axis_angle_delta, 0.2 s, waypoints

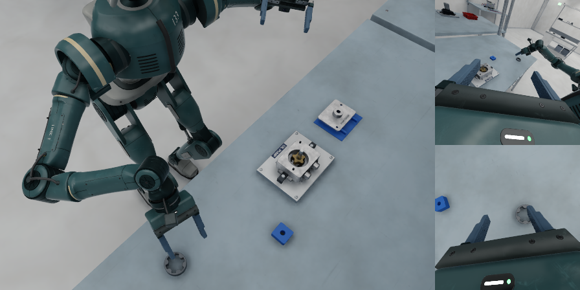R 553 -334 90, 58 -13 -81, -22 -98 1, 80. L 378 230 316, 54 -82 -21, -82 -56 10, 110. Base. Camera 774 -471 928, -36 40 -84, 73 68 1

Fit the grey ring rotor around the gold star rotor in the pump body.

right position: -0.5 -4.1 -0.8; rotation: 0.00 0.00 -1.00 3.0
left position: 0.0 0.0 0.0
base: 0.0 0.0 0.0
